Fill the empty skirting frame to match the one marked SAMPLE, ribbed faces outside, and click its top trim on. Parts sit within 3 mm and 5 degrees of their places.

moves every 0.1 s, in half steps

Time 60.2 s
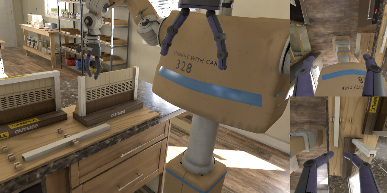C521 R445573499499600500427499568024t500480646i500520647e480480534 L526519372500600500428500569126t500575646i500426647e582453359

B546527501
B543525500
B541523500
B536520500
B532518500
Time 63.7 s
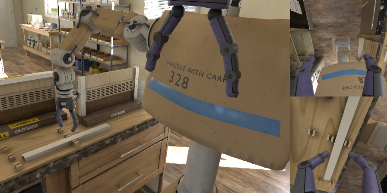C521 R424627471500600500585500447052t500466646i500534647e448513494 L518519336500600500428500569126t500575646i500426647e574453323

R501550502501542502500
R504526500501522502500
R504506500
hold
hold
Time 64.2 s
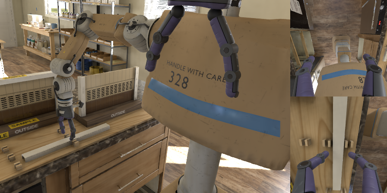C521 R423635471500600501573500432052t500466646i500534647e446518492 L518519336500600500428500569126t500575646i500426647e574453323

R501512502498500501500
R499530503
R501538502498498501500
R502534499
R503518498
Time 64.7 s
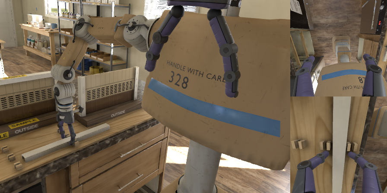C521 R423641471500600499573500432052t500466646i500534647e444523489 L517519336500600500428500569126t500575646i500426647e574453323

hold
hold
hold
Rt500505500i500495500
hold
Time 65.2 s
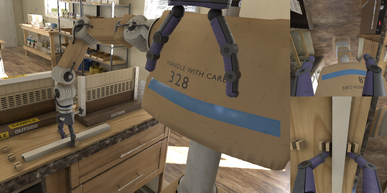C521 R423643471499600500573500432047t500468646i500532647e444524489 L518519336500600500428500569126t500575646i500426647e574453323

Rt500505500i500495500
Rt500505500i500494500
Rt500505500i500494500
Rt500505500i500494500
Rt500505500i500494500
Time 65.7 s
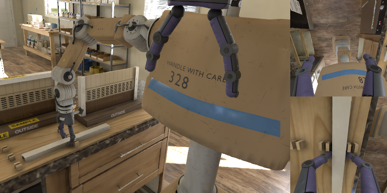C521 R423643471499600500573500432032t500476646i500524647e444524489 L518519336500600500428500569126t500575646i500426647e574453323

Rt500505500i500498500
Rt500506498i500489496
Rt500519492i500470487
Rt500530485i500455474
Rt500533482i500453470
R504494500i500453470
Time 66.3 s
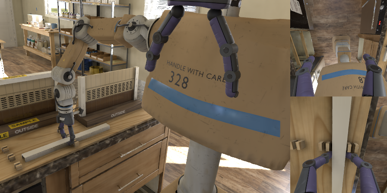C521 R423643471499600500573500432027t500479645i500522646e444524489 L517519336500600500428500569126t500575646i500426647e574453323

R504476500
R503454501t500532483
R501422502
R499396503
R493380508e537434532
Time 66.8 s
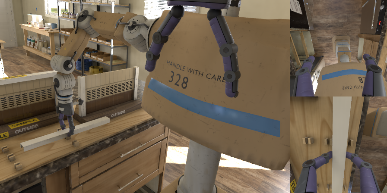C521 R423629471499600500573501432027t500479645i500522646e448513493 L517519336500600500428500569126t500575646i500426647e574453323

R486380515
R479380524
R475380528
R472378528
R472378528499502498500
